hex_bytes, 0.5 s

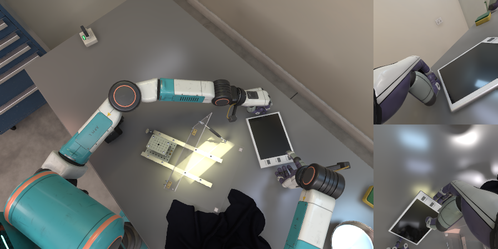R 276 821 178, -15 59 79, 9 81 -58, 50, tips 15 15 122, 21 80 123, 4 80 123, -13 81 119, -28 82 106. L 231 879 387, 38 92 -8, -92 36 -15, 0, tips 22 -44 80, 18 -47 117, 6 -36 87, -9 -31 78, -20 -32 71. Camera 886, -7 93 36, 100 8 0

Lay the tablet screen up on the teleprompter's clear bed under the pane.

7F99169177AF7E97BB774800800800800800800800800800800800800800800800800800800800800800FFF80080080081882E7F2800800800800800800800800800
